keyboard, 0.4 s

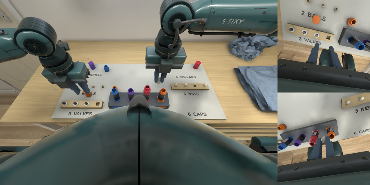R 77 309 261, 0 100 0, 100 0 -2, 11. L -216 338 227, 1 100 1, 100 -1 1, 26. Base. Head 0 57. Camera 481, 0 84 54, 100 0 0

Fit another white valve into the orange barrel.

R> a38 r8 s13 q1 x11 L> a25 f58 s1
